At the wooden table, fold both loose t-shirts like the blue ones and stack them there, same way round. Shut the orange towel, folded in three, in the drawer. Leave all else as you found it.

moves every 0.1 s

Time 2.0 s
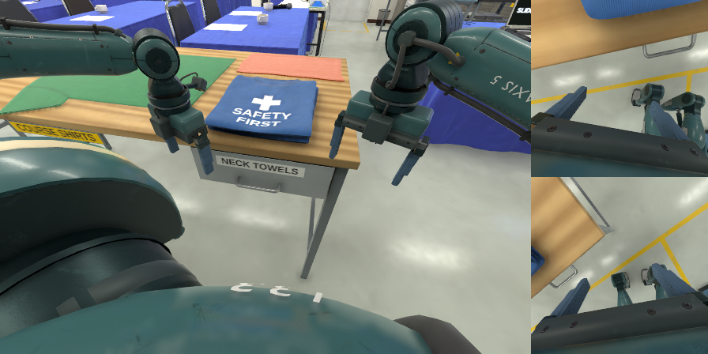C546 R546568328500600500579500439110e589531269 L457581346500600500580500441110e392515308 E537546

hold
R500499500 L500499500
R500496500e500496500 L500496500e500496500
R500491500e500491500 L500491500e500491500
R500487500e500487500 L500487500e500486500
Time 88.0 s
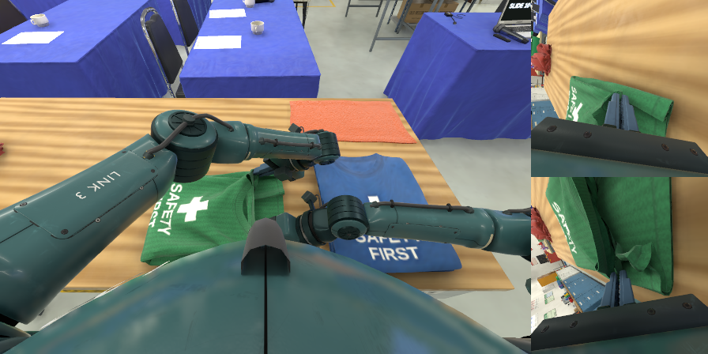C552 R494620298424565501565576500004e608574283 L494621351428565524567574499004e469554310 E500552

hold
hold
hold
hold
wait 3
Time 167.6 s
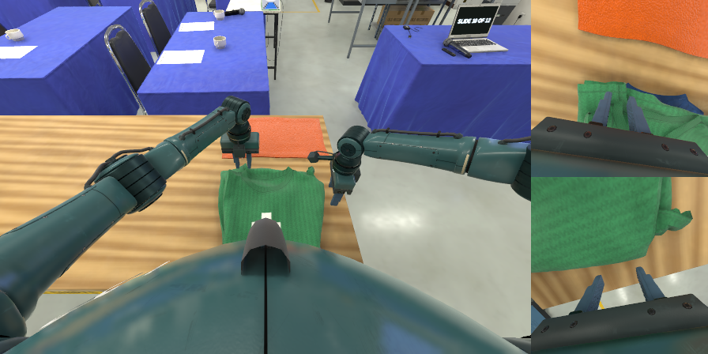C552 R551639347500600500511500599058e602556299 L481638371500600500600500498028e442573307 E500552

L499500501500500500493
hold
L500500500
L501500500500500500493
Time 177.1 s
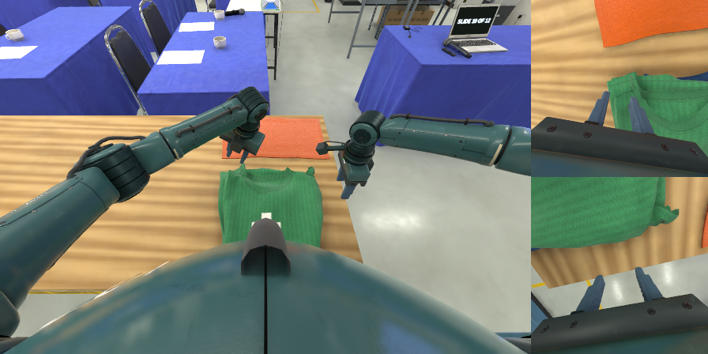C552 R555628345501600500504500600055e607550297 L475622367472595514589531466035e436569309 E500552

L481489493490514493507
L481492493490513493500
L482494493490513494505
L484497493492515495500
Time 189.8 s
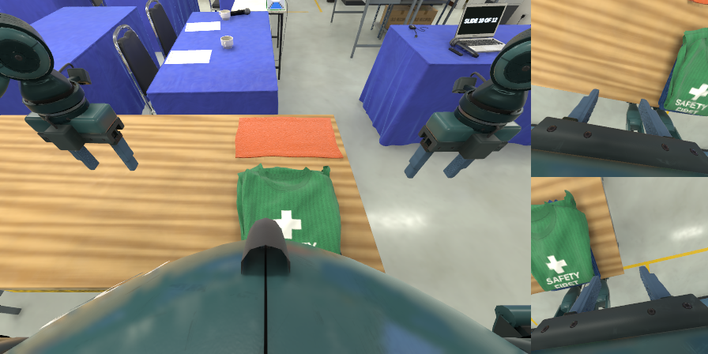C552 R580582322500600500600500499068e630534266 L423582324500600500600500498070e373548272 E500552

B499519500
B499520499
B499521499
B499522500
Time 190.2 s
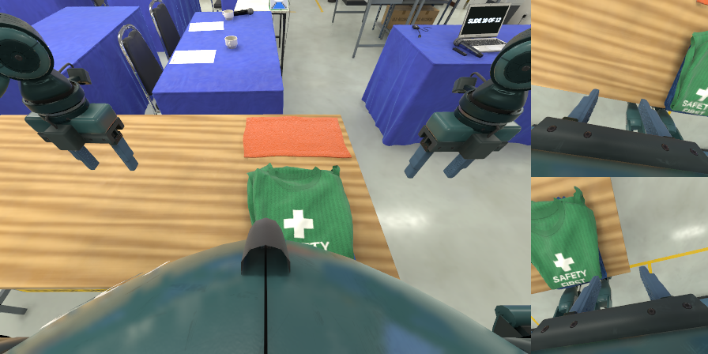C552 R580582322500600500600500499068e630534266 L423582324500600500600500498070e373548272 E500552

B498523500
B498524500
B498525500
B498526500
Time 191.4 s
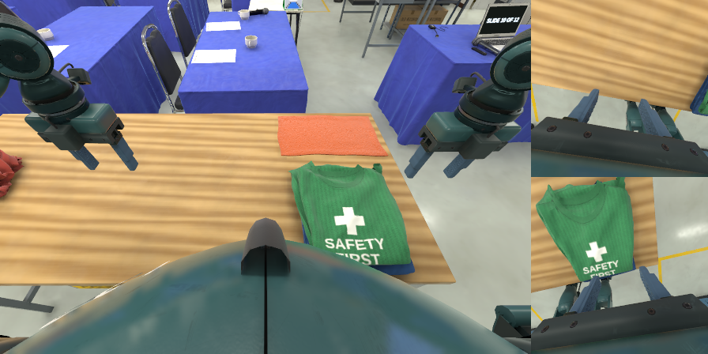C552 R580582322500600500600500499068e630534265 L423582324500600500600500498070e373548272 E500552

B497534500
B498535500
B498535500
B498536500
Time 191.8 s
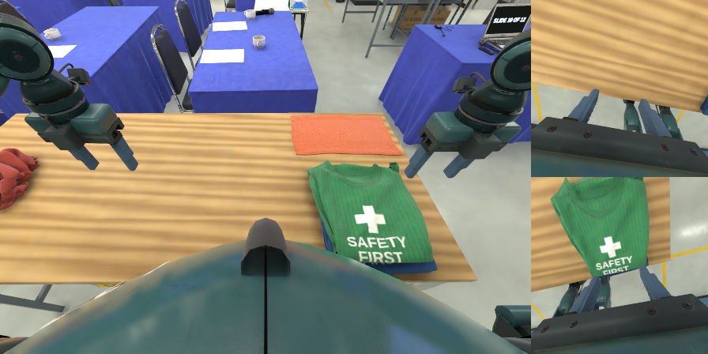C552 R580582322500600500600500499068e630534265 L423582324500600500600500498070e373548272 E500552

B498537500
B497537500
B497537500
B498538500
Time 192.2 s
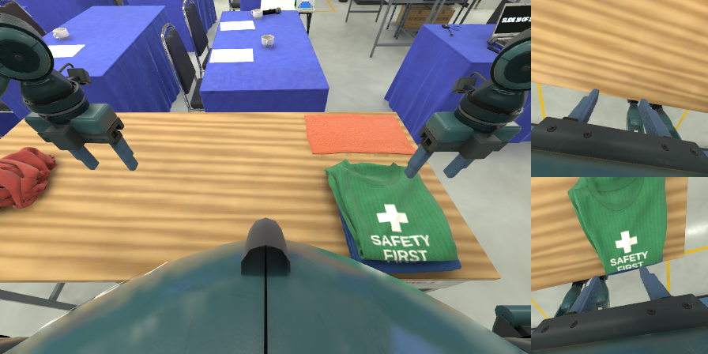C552 R580582322500600500600500499068e630534266 L423582324500600500600500498070e373548272 E500552

B498539499
B497539499
B497539500
B497540500
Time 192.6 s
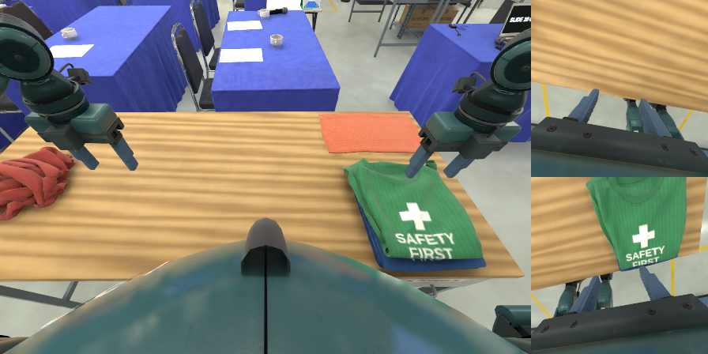C552 R580582322500600500600500499068e630534266 L423582324500600500600500498070e373548272 E500552

B498540500
B498540500
B497541500
B497541499
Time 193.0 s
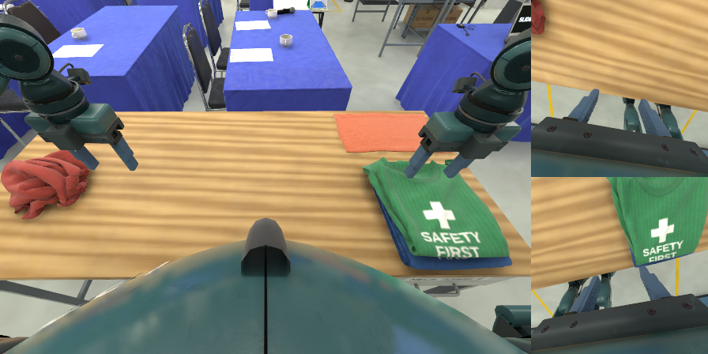C552 R580582322500600500600500499068e630534265 L423582324500600500600500498070e373548272 E500552

B497541499
B497541500
B497541500
B498541500
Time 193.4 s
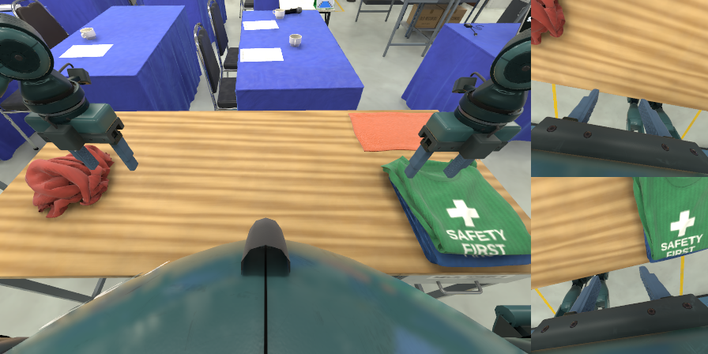C552 R580582322500600500600500499068e630534265 L423582324500600500600500498070e373548272 E500552

B498541500
B497541500
B497540500
B497540500
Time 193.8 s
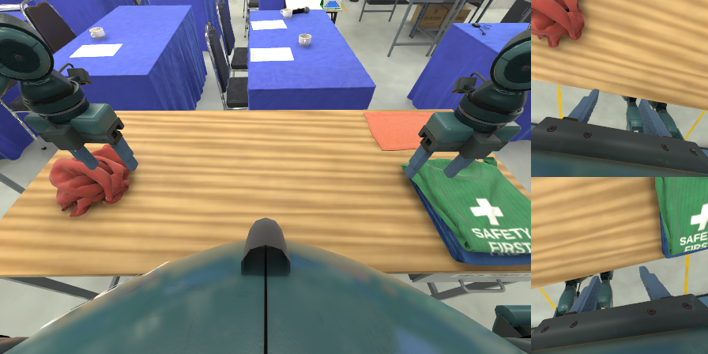C552 R580582322500600500600500499068e630534266 L423582324500600500600500498070e373548272 E500552

B498541500
B498541499
B497540499
B497540500
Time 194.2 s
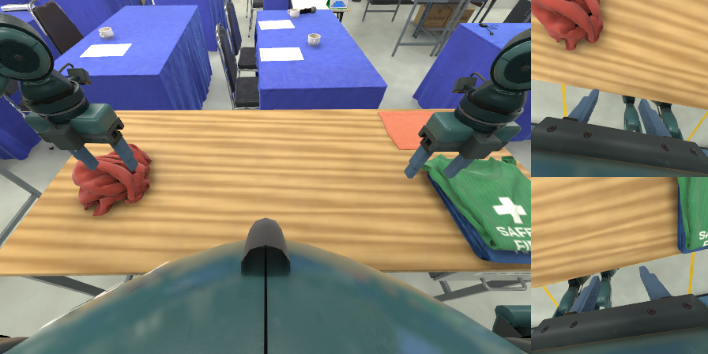C552 R581582322500600500600500499068e630534265 L423582324500600500600500498070e373548272 E500552

B497540500
B498539500
B498538500
B498538500
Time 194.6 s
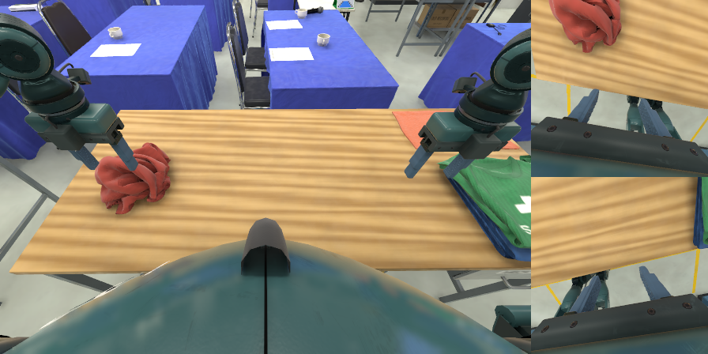C552 R580582322500600500600500499068e630534265 L423582324500600500600500498070e373548272 E500552

B497538500
B497538500
B497537499
B498536499
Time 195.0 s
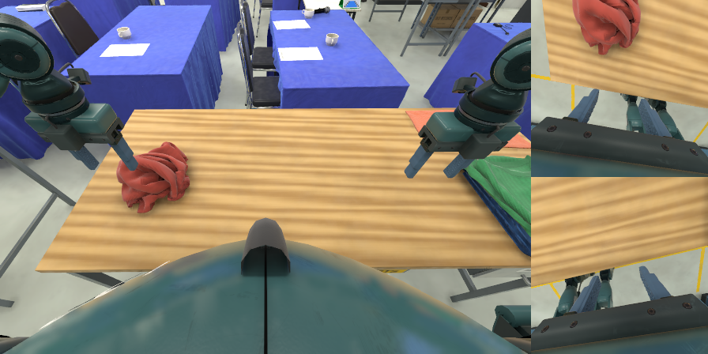C552 R580582322500600500600500499068e630534266 L423582324500600500600500498070e373548272 E500552

B498535500
B498535500
B498534500
B498534500
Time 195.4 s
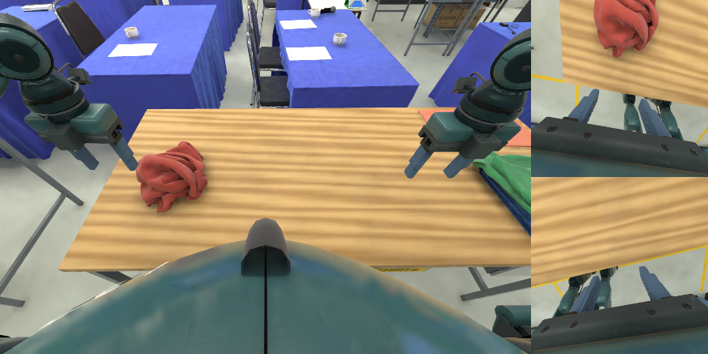C552 R580582322500600500600500499068e630534266 L423582324500600500600500498070e373548272 E500552

B498533500
B498532500
B498531500
B498530500
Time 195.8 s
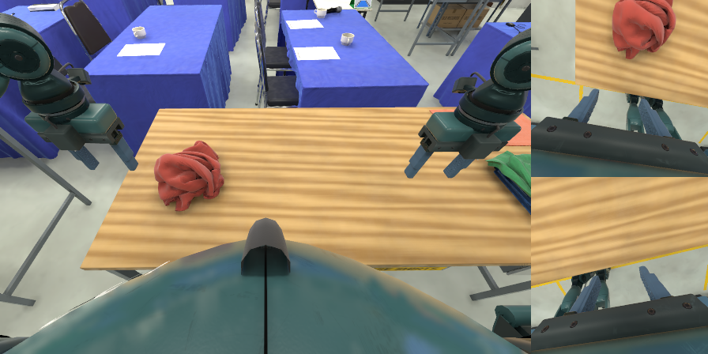C552 R580582322500600500600500499068e630534266 L423582324500600500600500498070e373548272 E500552

B498530499
B498529499
B498528500
B498526500
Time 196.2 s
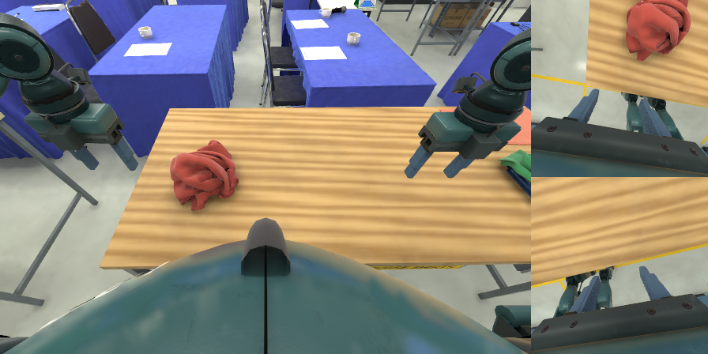C552 R580582322500600500600500499068e630534266 L423582324500600500600500498070e373548272 E500552

B498525500
B498525500
B498524500
B499523500
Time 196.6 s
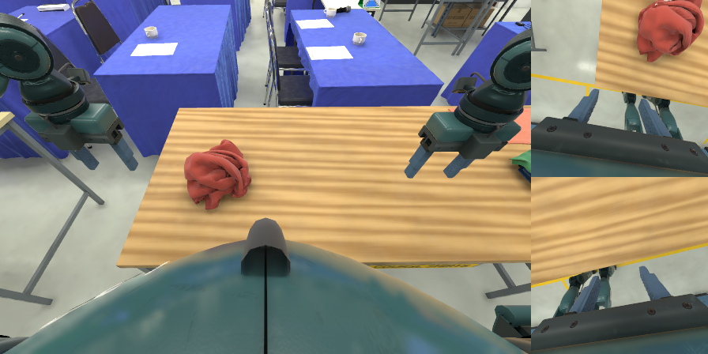C552 R580582322500600500600500499068e629534265 L423582324500600500600500498070e372548272 E500552

B499521500
B499520500
B499519500
B499518500
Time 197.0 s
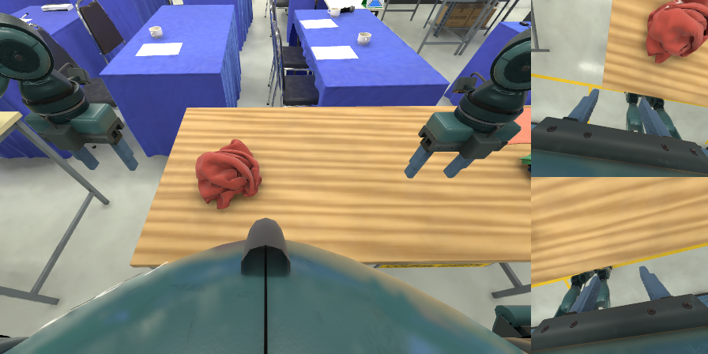C552 R580582322500600500600500499068e629534265 L423582324500600500600500498070e372548272 E500552

B499517500
B499516500
B499515500
B499514500
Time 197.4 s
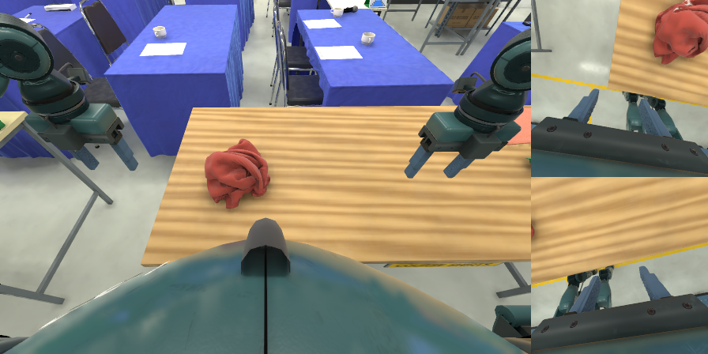C552 R580582322500600500600500499068e630534266 L423582324500600500600500498070e373548272 E500552

B499512500
B499511499
B499510499
B499509500
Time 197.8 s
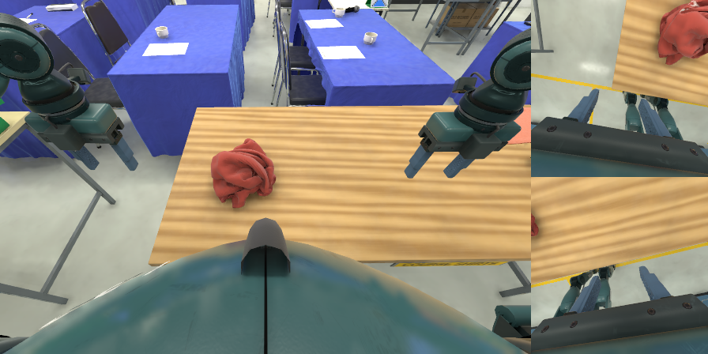C552 R580582322500600500600500499068e630534266 L423582324500600500600500498070e373548272 E500552

B500507501
B500506500
B500505500
B499504500
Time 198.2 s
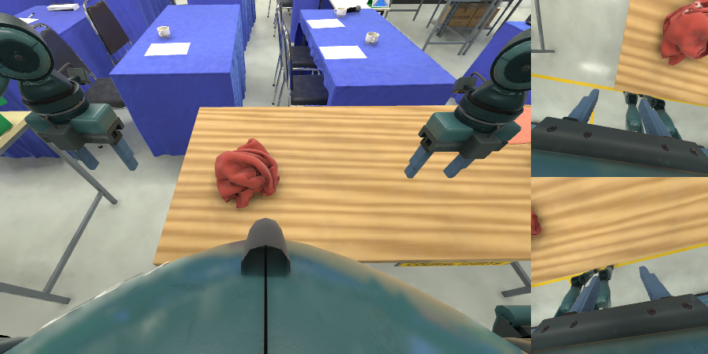C552 R580582322500600500600500499068e630534265 L423582324500600500600500498070e373548272 E500552

hold
hold
hold
hold
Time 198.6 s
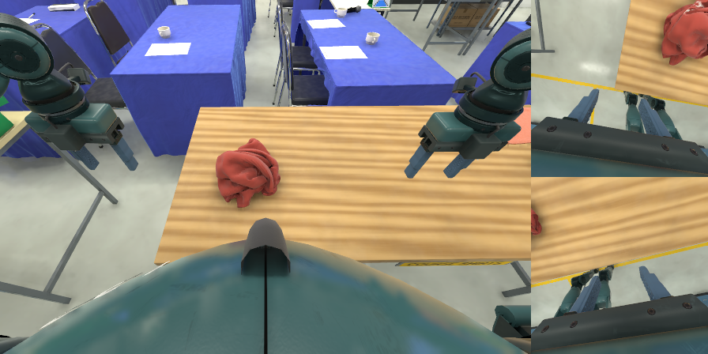C552 R580582322500600500600500499068e630534266 L423582324500600500600500498070e373548272 E500552

hold
L510506501500508500497
L521512503500516500500
L524515505500518500495
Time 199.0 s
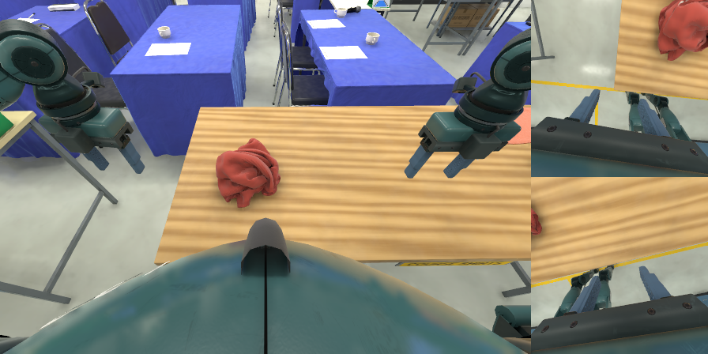C552 R580582322500600500600500499068e630534266 L428585325500600500599500487067e375549275 E500552

L524516506500518500494
L524517506500518500500
L523518506500518500500
L523519507500518499500
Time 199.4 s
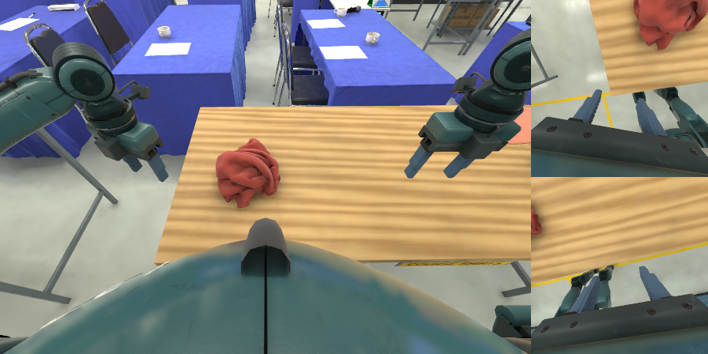C552 R580582322500600500600500499068e630534266 L438592327499600500592500460061e381554283 E500552

L523520507500518499495
L523521508501518500500
L523522508501518500497
L523523508500518500500
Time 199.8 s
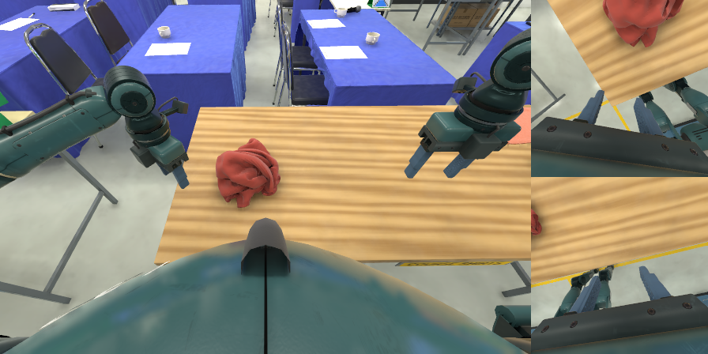C552 R580582322500600500600500499068e630534266 L448602331500600500577500436053e387560289 E500552

L523523508500518500497
L523524509500518499500
L523525510500518499500
L523525510501518500500
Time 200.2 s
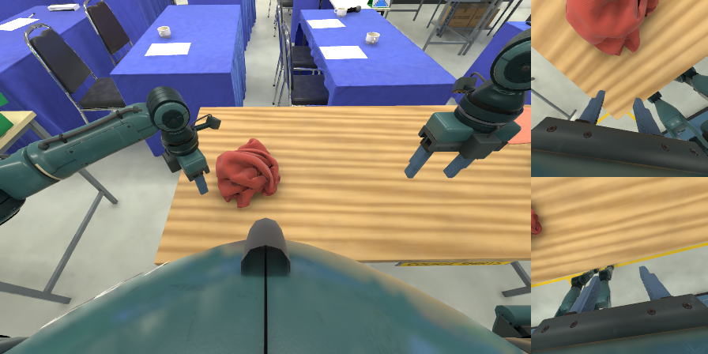C552 R580582322500600500600500499068e630534266 L459612335500600499556499417050e395565294 E500552

L523526510501518500497
L522528510500518499500
L522531511500518499500e521507510
L522532513501518500500
